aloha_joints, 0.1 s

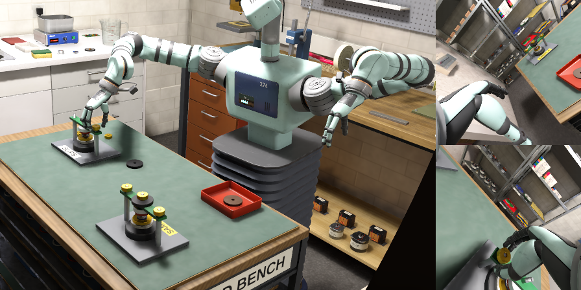R joints 87 76 -72 105 89 -81 86, 571 -277 128, 0 -1 -100, 99 -13 0, 35, tips 13 15 104, 20 63 106, 5 63 105. L joints 71 126 -49 111 134 -74 33, 397 459 282, 0 0 -100, -100 0 0, 81, tips 13 10 103, 18 -89 104, 3 -90 105. Torso joints 239. Camera 1547 996 767, -72 -57 -40, -64 76 7
[1.244, 2.206, -0.857, 1.932, 2.337, -1.293, 0.580, 1.00, 0.013, 0.010, 0.103, 0.018, -0.089, 0.104, 0.003, -0.090, 0.105, 1.514, 1.324, -1.261, 1.827, 1.554, -1.409, 1.493, 0.44, 0.013, 0.015, 0.104, 0.020, 0.063, 0.106, 0.005, 0.063, 0.105, 0.239]

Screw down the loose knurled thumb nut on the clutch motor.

[1.243, 2.204, -0.856, 1.931, 2.334, -1.294, 0.582, 1.00, 0.013, 0.010, 0.103, 0.018, -0.089, 0.104, 0.003, -0.090, 0.105, 1.404, 1.370, -1.148, 1.735, 1.758, -1.139, 0.725, 0.44, 0.012, 0.015, 0.104, 0.020, 0.063, 0.106, 0.005, 0.064, 0.105, 0.239]
